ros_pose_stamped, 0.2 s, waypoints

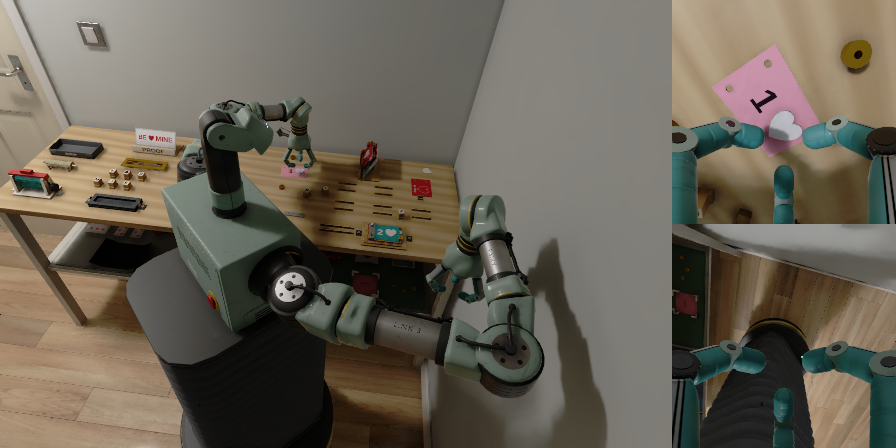R 394 -332 230, 0 0 -100, -87 -49 -1, 36, tips 0 -26 133, 23 13 133, -23 13 133. L 535 500 33, 0 0 -100, 62 79 0, 37, tips 0 26 133, 23 -13 133, -23 -13 132. Base. Camera -212 -601 990, 47 55 -69, 78 -62 5
right_pose: {position: {x: 0.3940, y: -0.3323, z: 0.2305}, orientation: {x: -0.862, y: 0.507, z: -0.001, w: 0.003}}
right_gripper: {position: 0.0359}
right_thumb: {thumb_x: 0.0000, thumb_y: -0.0260, thumb_z: 0.1328}
right_index: {index_x: 0.0225, index_y: 0.0128, index_z: 0.1326}
right_middle: {middle_x: -0.0225, middle_y: 0.0128, middle_z: 0.1326}
left_pose: {position: {x: 0.5348, y: 0.5000, z: 0.0327}, orientation: {x: 0.326, y: 0.945, z: -0.001, w: 0.001}}
left_gripper: {position: 0.0370}
left_thumb: {thumb_x: 0.0000, thumb_y: 0.0261, thumb_z: 0.1328}
left_index: {index_x: 0.0231, index_y: -0.0135, index_z: 0.1330}
left_middle: {middle_x: -0.0231, middle_y: -0.0134, middle_z: 0.1325}
base: {forward: 0.0000, left: 0.0000, turn_left: 0.000}

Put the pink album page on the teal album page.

right_pose: {position: {x: 0.3943, y: -0.3324, z: 0.2303}, orientation: {x: -0.862, y: 0.507, z: -0.001, w: 0.004}}
right_gripper: {position: 0.0367}
right_thumb: {thumb_x: 0.0000, thumb_y: -0.0258, thumb_z: 0.1328}
right_index: {index_x: 0.0228, index_y: 0.0129, index_z: 0.1327}
right_middle: {middle_x: -0.0228, middle_y: 0.0129, middle_z: 0.1327}
left_pose: {position: {x: 0.5345, y: 0.4998, z: 0.0290}, orientation: {x: 0.325, y: 0.946, z: -0.001, w: 0.001}}
left_thumb: {thumb_x: 0.0000, thumb_y: 0.0256, thumb_z: 0.1328}
left_index: {index_x: 0.0238, index_y: -0.0138, index_z: 0.1329}
left_middle: {middle_x: -0.0229, middle_y: -0.0134, middle_z: 0.1325}
base: {forward: 0.0001, left: 0.0000, turn_left: 0.000}
